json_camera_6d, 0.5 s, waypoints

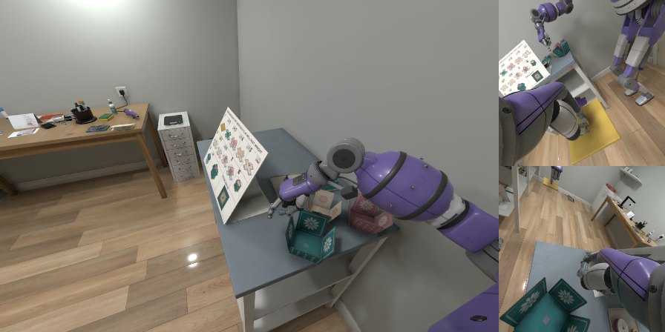R 123 138 515, 10 81 57, -97 -5 23, 0, tips 32 78 95, 29 110 121, 5 40 64, -10 37 59. L -490 363 309, 0 80 60, -92 23 -31, 0, tips 15 -35 124, 16 -56 126, 6 -45 63, -11 -43 56. Base. Camera 543, 0 -80 -60
{"right": {"position": [0.123, 0.138, 0.515], "rotation": [-0.214, 0.580, -0.786, -0.972, -0.047, 0.231], "gripper": 0.000, "thumb": [0.032, 0.078, 0.095], "index": [0.029, 0.110, 0.121], "middle": [0.005, 0.040, 0.064], "ring": [-0.010, 0.037, 0.059]}, "left": {"position": [-0.490, 0.363, 0.309], "rotation": [0.391, 0.551, -0.738, -0.921, 0.233, -0.314], "gripper": 0.000, "thumb": [0.015, -0.035, 0.124], "index": [0.016, -0.056, 0.126], "middle": [0.006, -0.045, 0.063], "ring": [-0.011, -0.043, 0.056]}, "base": [0.000, 0.000, 0.000]}

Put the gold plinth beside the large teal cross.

{"right": {"position": [0.123, 0.138, 0.515], "rotation": [-0.215, 0.580, -0.786, -0.972, -0.047, 0.230], "gripper": 0.000, "thumb": [0.032, 0.078, 0.095], "index": [0.029, 0.110, 0.122], "middle": [0.005, 0.040, 0.064], "ring": [-0.010, 0.038, 0.059]}, "left": {"position": [-0.490, 0.363, 0.310], "rotation": [0.390, 0.550, -0.739, -0.921, 0.232, -0.314], "gripper": 0.000, "thumb": [0.018, -0.055, 0.116], "index": [0.020, -0.036, 0.117], "middle": [0.006, -0.045, 0.063], "ring": [-0.011, -0.043, 0.056]}, "base": [-0.021, -0.044, 0.093]}
